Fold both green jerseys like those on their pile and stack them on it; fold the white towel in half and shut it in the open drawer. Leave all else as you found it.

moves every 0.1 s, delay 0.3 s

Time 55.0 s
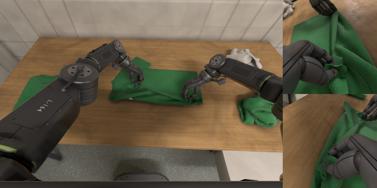C555 R562643345499591459401505512000t513539602i519551605m504550605r489545602l477546592e603575297 L496641367498595469400496493000t515462602i520449605m503449605r489455603l476453592e461576312 E500555

R500497495505508506500 L497492490503494493500
R500495493507510508500 L496489487504492491500
R501495492508513509500 L497488486505490489500
R502495491508514510500 L497487485505489488500
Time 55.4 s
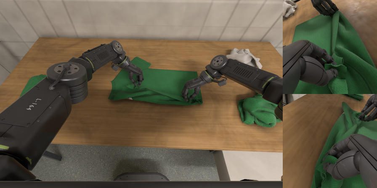C555 R561643345496592461401502515000t513539602i519551605m504550605r489545602l477546592e605575295 L495641366501596471400498490001t515462602i520449605m503449605r489455603l476453592e453575313 E500555

R502495491508515511500 L497488485504488488500i497517493
R502495491508515511500m500490496 L496489485503488488500
R502495492507516511500 L496489486502488488500
R501495492506515511500 L497489486502488488500
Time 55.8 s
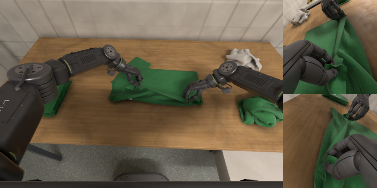C555 R562641343481594471405490529000t513539602i519551605m504550605r489545602l477546592e613576287 L495637363515596477403511479000t515462602i520449605m503449605r489455603l476453592e431573311 E500555

R501495492505515511500 L497490486501488489500
R501496491505514510500i497483493 L497490487501488489500
R501496492504514509500 L497490488500489490500
R501497492503514509500r500499500 L497491487499489490500i498518493
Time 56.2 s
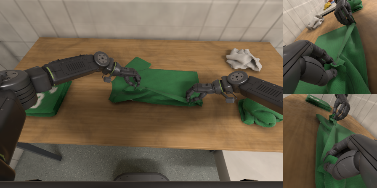C555 R562640341463592485415473546000t513540601i519550605m504551606r489545602l477546592e621576275 L495633358533593484410526464000t515462602i519448605m503449605r489455603l476453592e415575304 E500555

R501497492501514509500 L498491487499489490500
R501497492501513509500e505507480 L497492488498489491500
R501497492500513508500e504508479 L497492488497489491500m501510496
R500497492499512508500e503508480 L497492488497490491500
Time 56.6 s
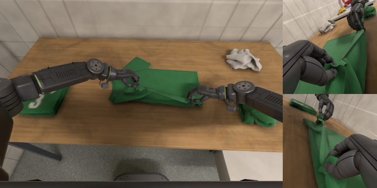C555 R562639339453588495426464557000t511540601i516551605m503551606r489545602l477546592e624576269 L495630355544589489418534454000t514461602i519448606m503449605r489455603l476453592e409576300 E500555

R500497493498512508500e503506482 L498492488496490491500
R500497493497511507500e502506484 L498493489496490492500
R500497493495511507500e502505485 L498493489495490492500i497519492
R500497493494511506500e502504485 L498493489495490492500
